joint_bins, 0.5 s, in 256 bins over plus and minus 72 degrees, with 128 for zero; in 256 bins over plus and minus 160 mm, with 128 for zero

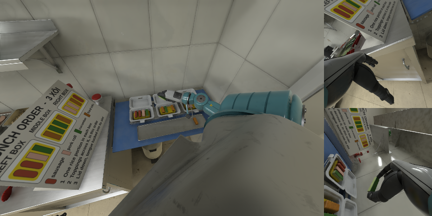R joints -33 34 26 117 -74 20 87, 399 -410 178, 76 -10 -64, 58 53 62, 32, tips 16 14 124, 15 77 125, 6 44 64. L joints -29 21 -8 135 -1 -65 23, 281 237 41, 0 0 -100, -100 0 0, 96, tips 15 12 123, 21 -106 124, 4 -106 125. Torso joints 424. Base. Head -48 49. Camera 86 -57 628, 44 -48 -76, -74 -67 0

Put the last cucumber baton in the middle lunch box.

129 146 100 131 157 46 125 44 128 127 129 128 128 128 128 128 128 128 128 128 128 128 128 128 255 128 128 128 128 128 128 128 128 128 128 128 128 128 128 128
